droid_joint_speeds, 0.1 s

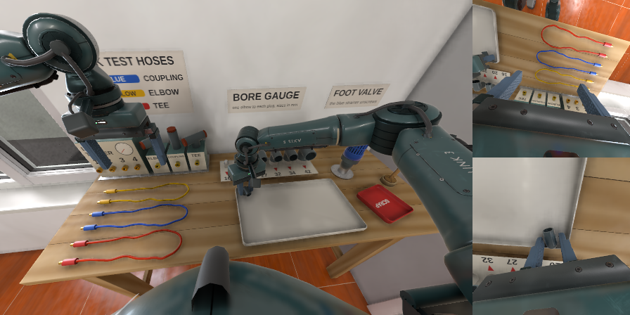R joints 92 25 -108 96 -90 74 -128, 451 -78 31, 0 -1 -100, -32 95 -1, 30. L joints 110 49 -88 113 -71 100 -114, 392 187 247, 0 0 -100, 0 100 0, 110. Torso joints 345. Base. Camera 113 -9 480, 75 -8 -66, -11 -99 0

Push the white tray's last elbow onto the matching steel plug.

[0.00, 0.00, 0.00, 0.00, 0.00, 0.00, 0.00, 0.73, 0.00, 0.00, 0.00, 0.00, 0.00, 0.00, 0.00, 0.00, 0.000, 0.000, 0.000, 0.00]
